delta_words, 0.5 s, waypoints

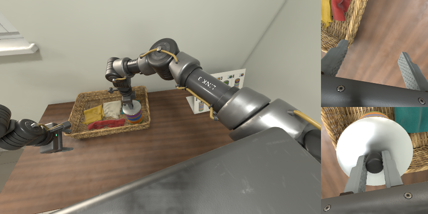R -190 570 429, 0 100 0, -17 0 98, 24. L -447 531 190, -4 97 26, 33 26 -91, 80. Base. Camera 774, 0 81 59, 100 0 0

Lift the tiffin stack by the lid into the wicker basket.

R up 3 tipaway 0 close 24 L right 0 B500500500
